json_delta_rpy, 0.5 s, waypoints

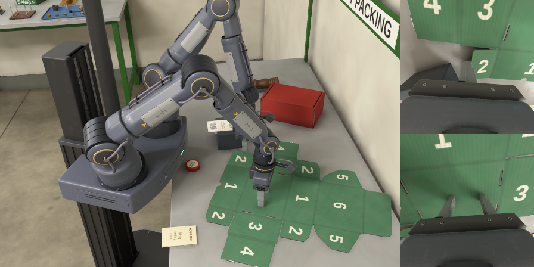R 480 7 15, 0 0 -100, 1 -100 0, 59. L 362 223 35, -1 1 -100, 1 -100 -1, 0. Base. Camera 686 -1029 986, -31 77 -56, 94 33 -6

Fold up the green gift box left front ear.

{"right": {"position": {"x": -1.3, "y": -2.6, "z": -9.7}, "rotation": {"roll": -0.1, "pitch": 0.3, "yaw": -0.5}, "grip": 0.55}, "left": {"position": {"x": 1.4, "y": -43.7, "z": 39.1}, "rotation": {"roll": -0.4, "pitch": -0.1, "yaw": -0.1}}, "base": {"forward": 0.1, "left": -0.1, "turn_left": 0.0}}
